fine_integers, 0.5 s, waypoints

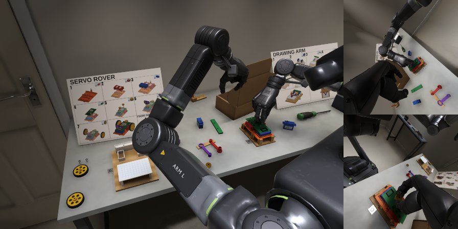R 416 -295 100, -1 0 -100, -10 99 0, 13, tips 15 31 124, 23 59 126, 7 59 125, -10 43 56, -22 42 51. L 438 -92 301, 29 -8 -95, 26 97 0, 22, tips 15 -21 124, 16 -72 125, 6 -44 74, -10 -40 66, -22 -39 59. Base. Camera -22 424 667, 70 -42 -57, -54 -84 -4
41643,-29523,9957,1624,-31311,-8,1287,1464,3132,12392,2323,5931,12561,674,5907,12519,-972,4343,5553,-2195,4210,5076,43810,-9162,30120,3716,28117,-605,2180,1502,-2097,12435,1552,-7185,12509,640,-4369,7388,-1015,-4012,6595,-2172,-3901,5928,0,0,0

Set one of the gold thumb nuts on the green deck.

41800,-29207,9679,1628,-31403,791,0,1549,4934,11798,2180,5009,12209,610,5001,12117,-981,4366,5536,-2152,4162,5141,43816,-9148,30117,3715,28117,-605,2220,1514,-2076,12437,1550,-7108,12508,637,-4395,7396,-1020,-4024,6577,-2146,-3894,5924,5,6,1
